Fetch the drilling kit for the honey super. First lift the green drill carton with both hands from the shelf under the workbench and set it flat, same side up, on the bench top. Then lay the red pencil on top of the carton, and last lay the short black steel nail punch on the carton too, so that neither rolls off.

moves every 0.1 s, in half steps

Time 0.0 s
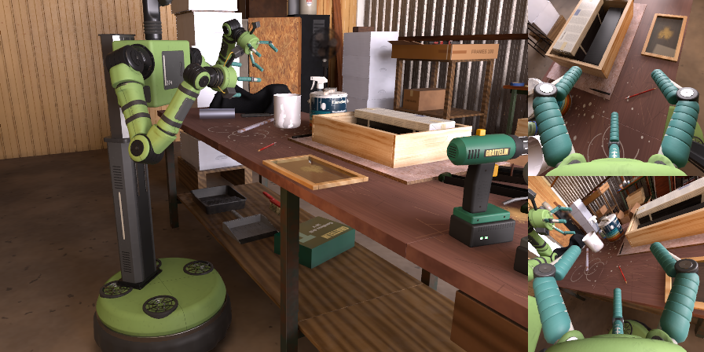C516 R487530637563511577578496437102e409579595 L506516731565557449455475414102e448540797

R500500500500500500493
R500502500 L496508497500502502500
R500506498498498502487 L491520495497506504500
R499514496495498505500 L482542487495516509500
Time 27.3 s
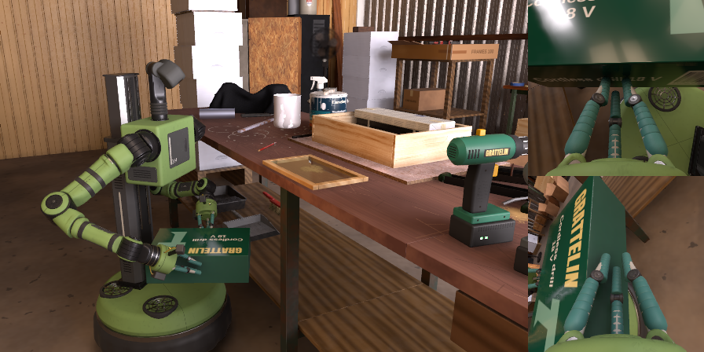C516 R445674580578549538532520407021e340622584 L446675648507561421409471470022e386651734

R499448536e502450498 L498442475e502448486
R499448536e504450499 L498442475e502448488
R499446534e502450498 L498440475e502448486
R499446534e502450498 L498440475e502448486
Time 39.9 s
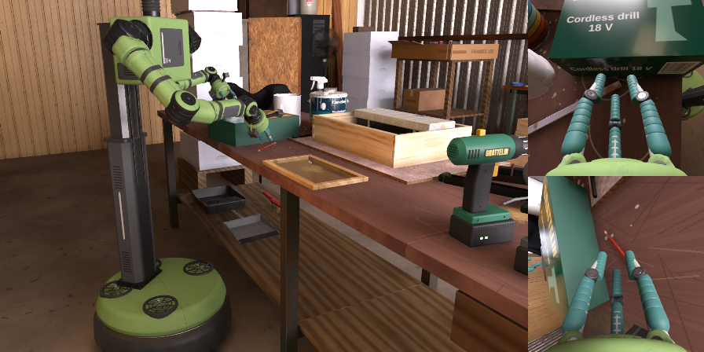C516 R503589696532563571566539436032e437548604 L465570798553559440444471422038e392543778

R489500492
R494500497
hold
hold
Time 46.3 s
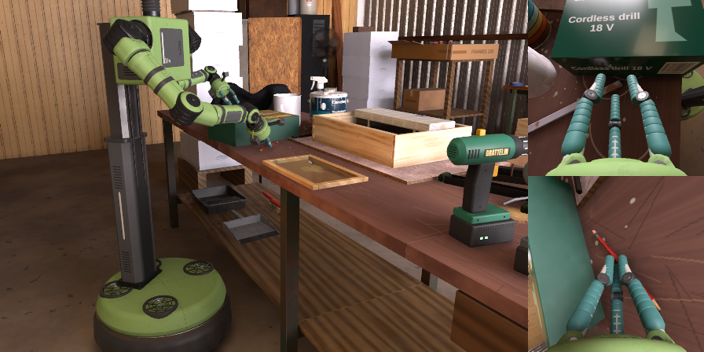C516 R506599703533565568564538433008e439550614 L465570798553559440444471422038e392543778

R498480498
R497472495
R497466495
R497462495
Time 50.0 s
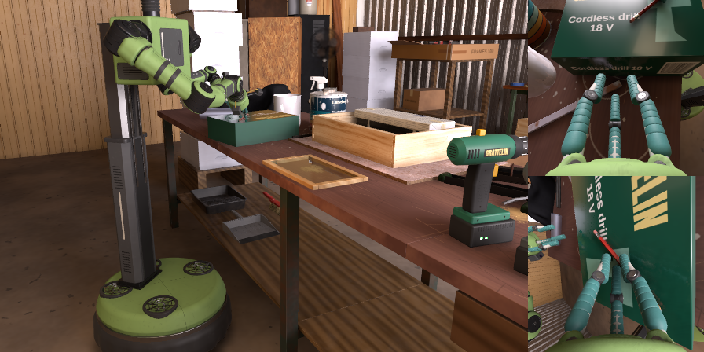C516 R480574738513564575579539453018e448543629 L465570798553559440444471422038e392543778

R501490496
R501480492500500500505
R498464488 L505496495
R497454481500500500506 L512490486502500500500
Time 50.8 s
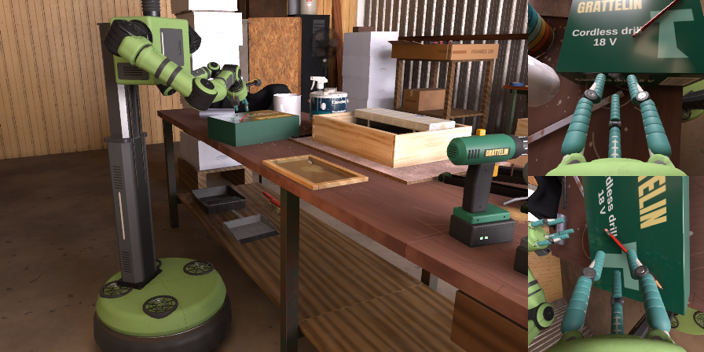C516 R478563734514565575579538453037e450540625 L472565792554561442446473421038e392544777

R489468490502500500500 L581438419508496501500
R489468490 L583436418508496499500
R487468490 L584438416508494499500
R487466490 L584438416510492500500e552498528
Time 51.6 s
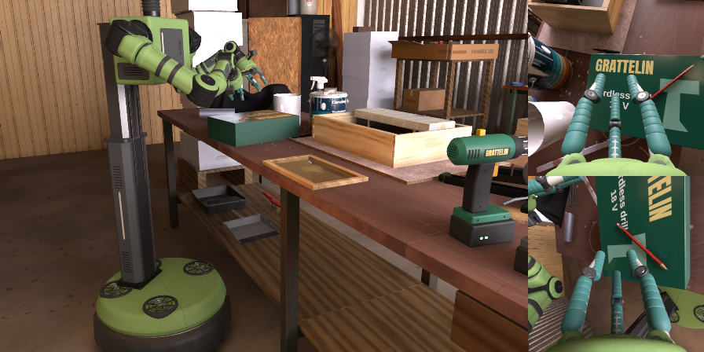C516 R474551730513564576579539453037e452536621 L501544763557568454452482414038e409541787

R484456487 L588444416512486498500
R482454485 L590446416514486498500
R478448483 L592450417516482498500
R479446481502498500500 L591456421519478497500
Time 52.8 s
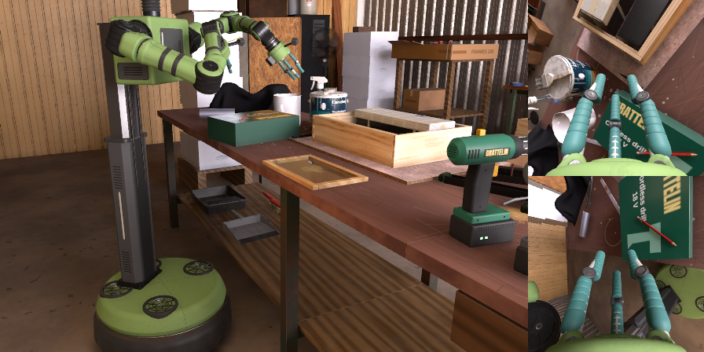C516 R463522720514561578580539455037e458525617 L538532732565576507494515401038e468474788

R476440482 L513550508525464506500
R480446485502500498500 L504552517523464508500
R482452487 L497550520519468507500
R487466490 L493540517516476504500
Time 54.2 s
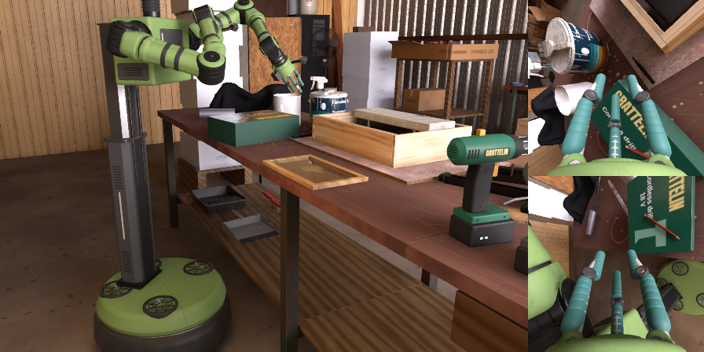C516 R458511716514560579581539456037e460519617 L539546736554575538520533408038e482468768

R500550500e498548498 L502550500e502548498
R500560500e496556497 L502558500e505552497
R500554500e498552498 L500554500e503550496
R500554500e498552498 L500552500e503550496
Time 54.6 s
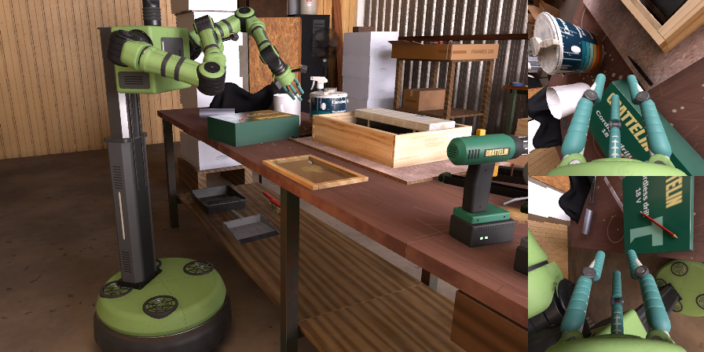C516 R458520716514560579581539456037e460528616 L539555736554575538520533408038e483476768

R500548500e500548500 L500548500e500548498
R500550500e500550500 L500550500e500550498
R500550500e500550500 L500550500e500552498
R500548500e502548500 L500548500e500552500
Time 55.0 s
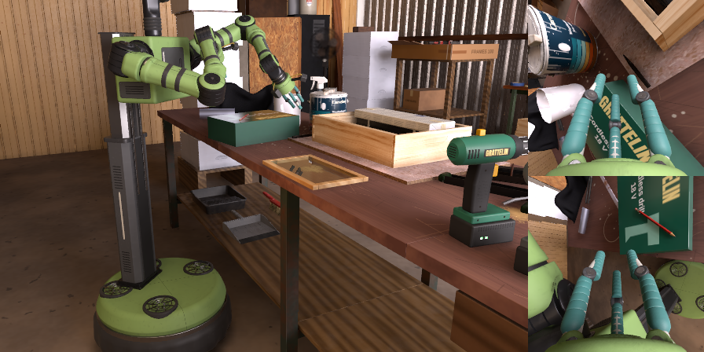C516 R458529716514560579581539456037e460536616 L539564736554575538520533408038e483485768

R500548500e502548500 L500548500e500550500
R500548500e500550500 L500548500e500550500
R500550500e500550500 L500550500e500550498
R500550500e500550500 L500550500e500552498
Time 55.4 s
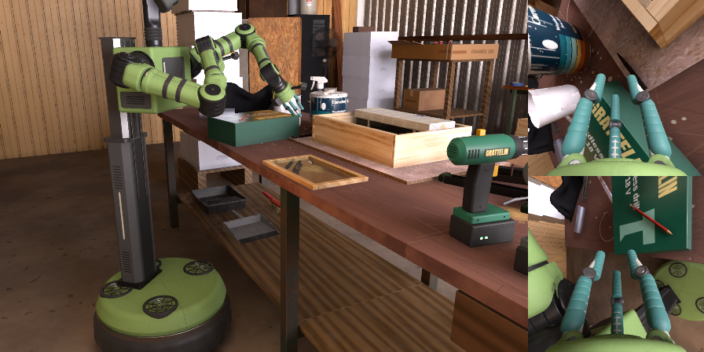C516 R458537716514560579581539456037e460545616 L539572736554575538520533408038e483493768

R500552500e500552500 L500552500e500552498
R500552500e500552500 L500552500e500552500
R500548500e500550500 L500548500e500552500
R500540500e502542502 L500540500e498548502
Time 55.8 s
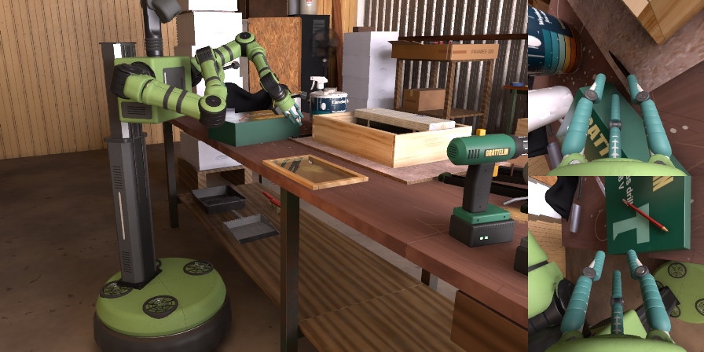C516 R458546716514560579581539456037e460554616 L539581736554575538520533408038e483502768

R500528500e503532505 L500528500e496536501
Le496520501
hold
hold
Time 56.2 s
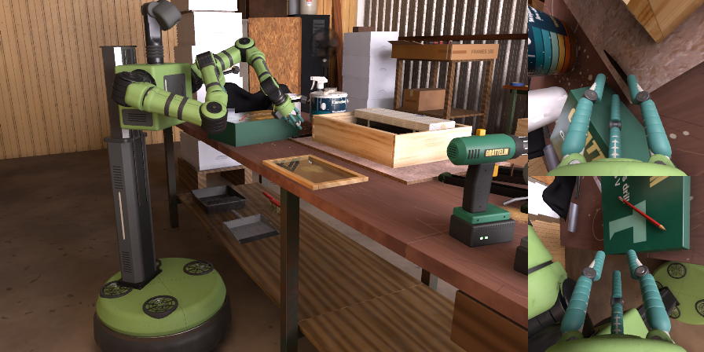C516 R458550716514560579581539456037e460558617 L539584736554575538520533408038e482507769

hold
hold
L503510505502500500500
R500500500 L509518507502500498497
L516530513
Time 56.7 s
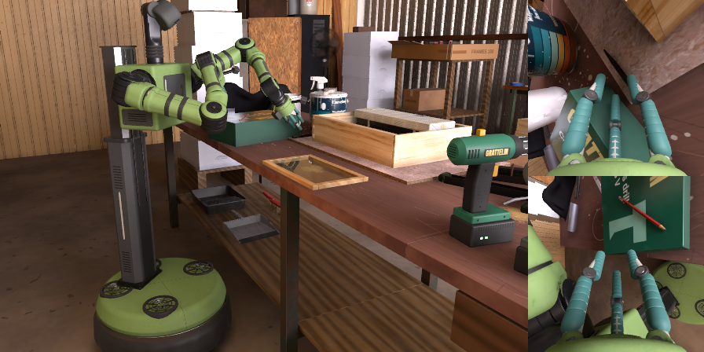C516 R458550716514560579581539456037e460558617 L539586736554574539520533408038e483507768

L524538516503500496500
L524542518503500496500
L524542518503500496500
L518534513
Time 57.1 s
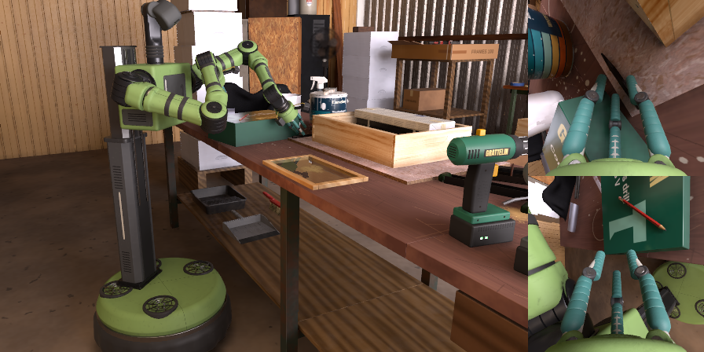C516 R458550716514560579581539456037e460558617 L543592739556573540521534408035e485510767

L513526510
L509518505
L505516505
L505518505
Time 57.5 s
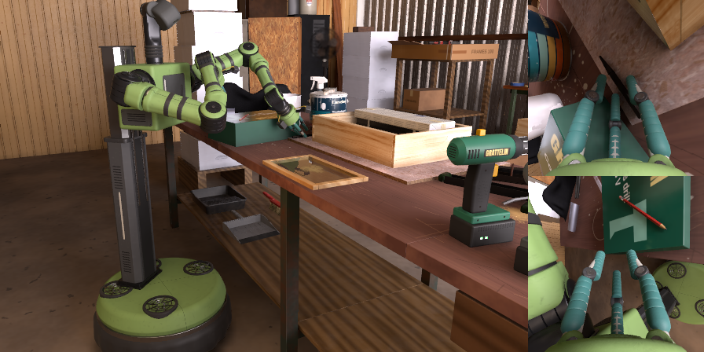C516 R457549716514560579581539456037e460557617 L545595740556572540521535409035e486512766

L505518505500500502490
L505520505500500502490
L505518507500500502490
L503516507500498500490
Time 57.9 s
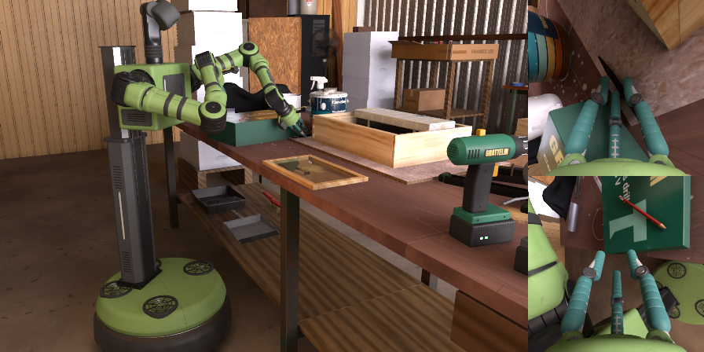C516 R457549716514560579581539456037e460558617 L545595739557572540521535409022e487512766

L503514509500498500490
L503512507500500502492
L503512505500500502492
L503512505500500502493
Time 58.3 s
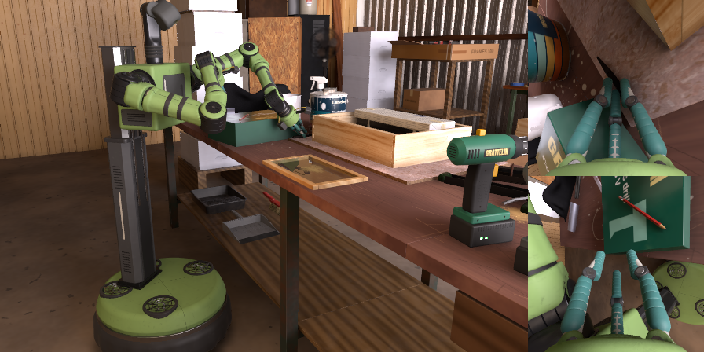C516 R457549716514560579581539456037e460558617 L545596740557572540521535409015e487512766

L503510505
L501504504
L501496504
L500482502
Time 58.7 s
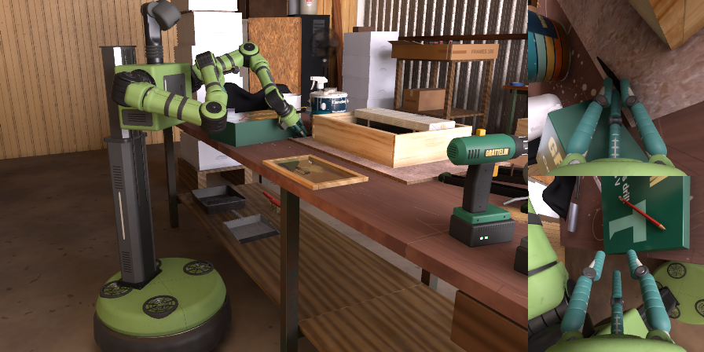C516 R458550716514560579581539456037e460558617 L545596740556572540521535409015e486512766

L496466499
L493454495
L493452495
L495462495
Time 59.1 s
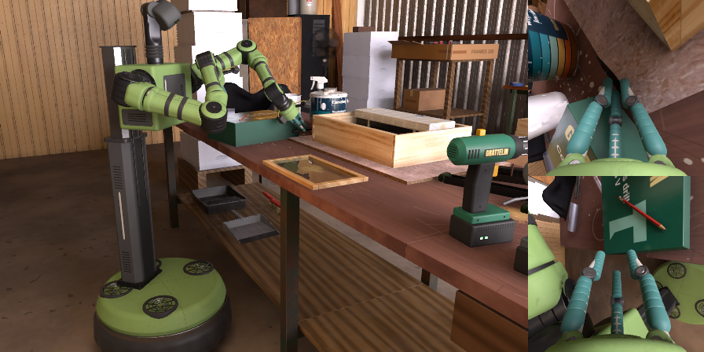C516 R458550716514560579581539456037e460558617 L544588740556572540521535409015e484509768

L498472498
L498484498
hold
hold
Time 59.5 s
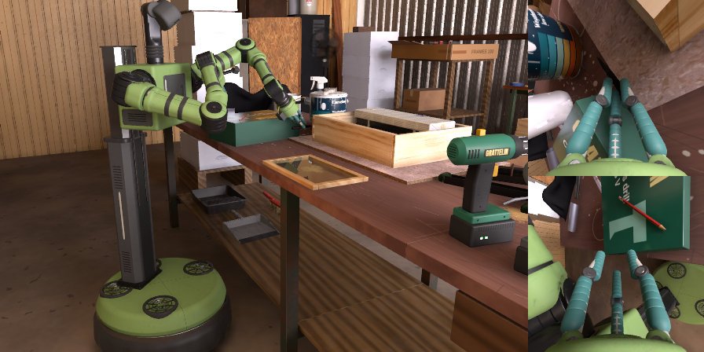C516 R458550716514560579581539456037e460558617 L544586739556572540521535409015e483507768

hold
hold
L504488501496504499500
L506472503492508499500
L507450507486518498500
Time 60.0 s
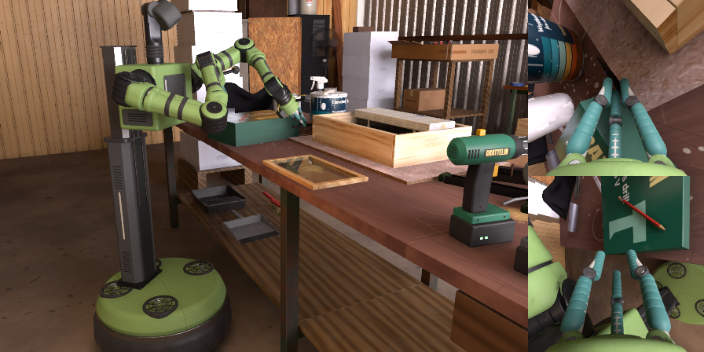C516 R458550716514560579581539456037e460558617 L545583739557573537518532407015e481507770

L502434512482526497500
L493430521481534493500
L481438530483538491500e402580615
L471458534489536490500e403622609
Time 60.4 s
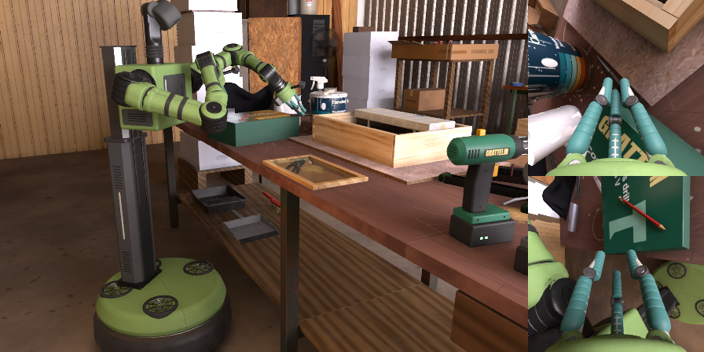C516 R458550716514560579581539456037e460558617 L543571743565574516500522402015e468512787

L465476531495534491500
L461488529500532490500e421700557
L452494533502534490500e420720522
L443498542503534490500e409706500
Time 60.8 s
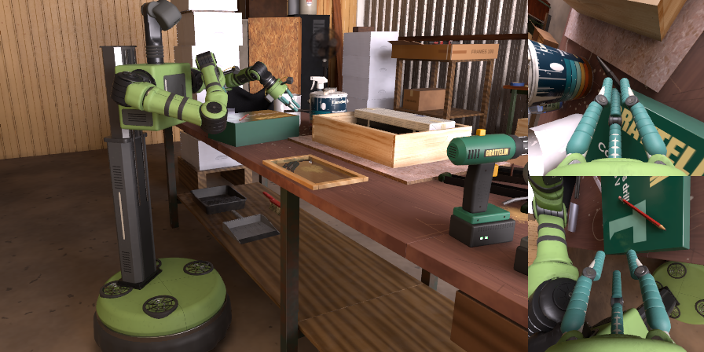C516 R458550716514560579581539456037e460558617 L536568748572570500481520404015e453544799

L429504552507536493500e399668485
L417506556511538496500
L410506557515540496500
L409504555516542500500
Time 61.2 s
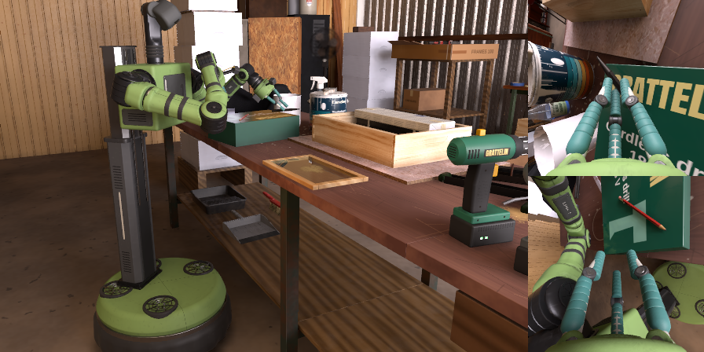C516 R458550716514560579581539456037e460558617 L522569757573567487460527412015e436571795

L412502549518540503500
L415502542519540507500
L428508534517532507500
L448518524513524506500
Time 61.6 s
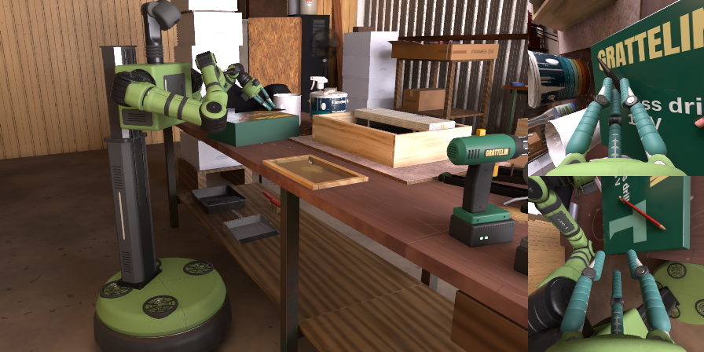C516 R458550716514560579581539456037e460558617 L509570764568570479442534426015e423578792

L467526515509516505500
L485528508
L493524503
L500516502
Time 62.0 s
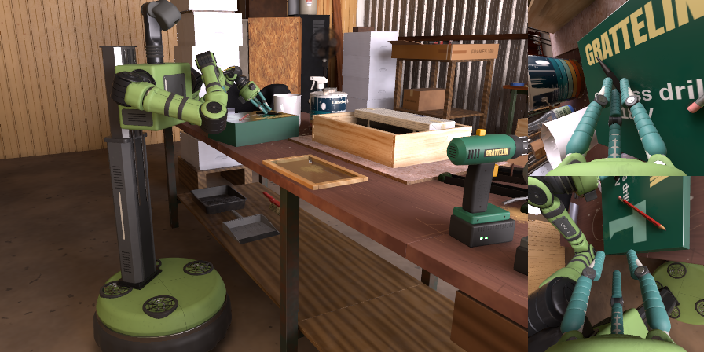C516 R458550716514560579581539456037e460558617 L506574765566572477437535430015e418580790

L500510500
hold
hold
L500508500500500502510
L500506500500500502514
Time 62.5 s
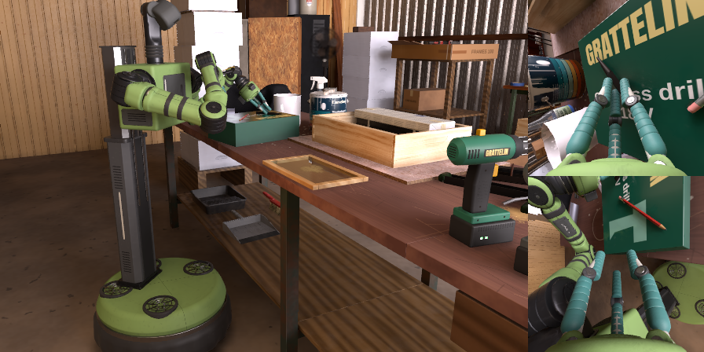C516 R458550716514560579581539456037e460558617 L506574765566572477438535430015e418580790

L500502500
L500500500
L500494502500500500497
L496484501500500500512
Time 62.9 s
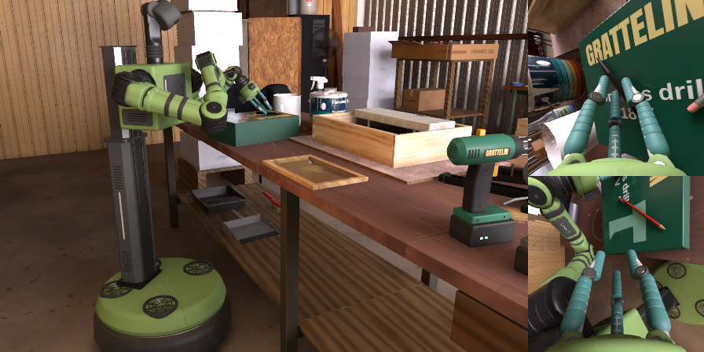C516 R458550716514560579581539456037e460558617 L506573765566572477437535431024e418580790

L491468503
L488452502500500500540
L488432502500500500528
L492416501500500500538
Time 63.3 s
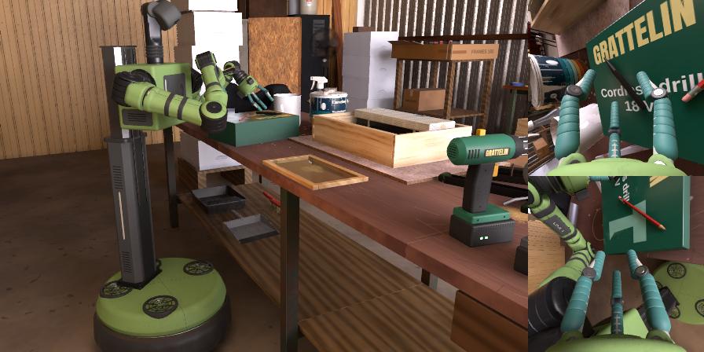C516 R458550716514560579581539456037e460558617 L504566766566572477437535430068e421577792

L497398495502500502500
L501388492502502502524
L504388488
L506398489
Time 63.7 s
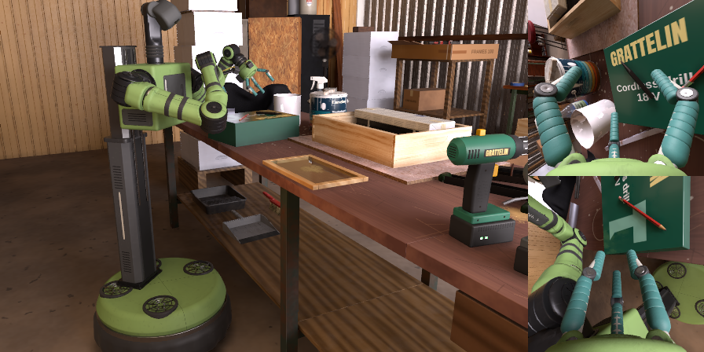C516 R458550716514560579581539456037e460558617 L504548765565572477437535431102e433564799

L505420493
L505444495502500502500
L502468498
hold
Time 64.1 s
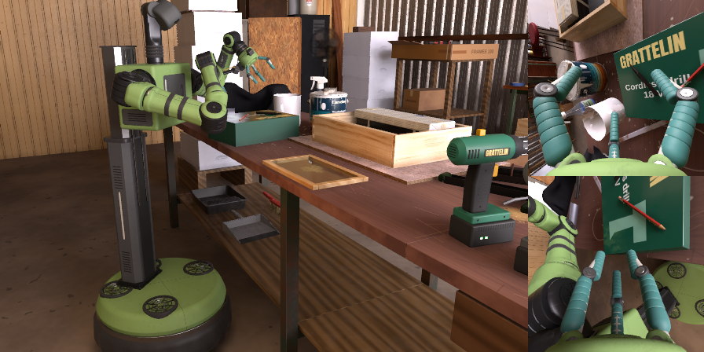C516 R458550716514560579581539456037e460558617 L504536764564573478436535432102e440554801

L500496500
hold
hold
hold
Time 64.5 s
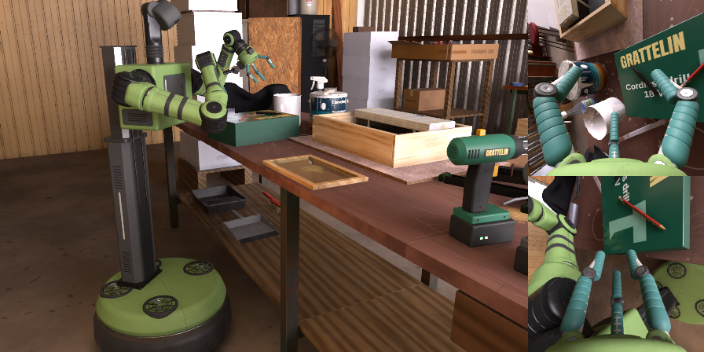C516 R458550716514560579581539456037e460558617 L504536764564573478436535432102e440554801

hold
hold
hold
hold
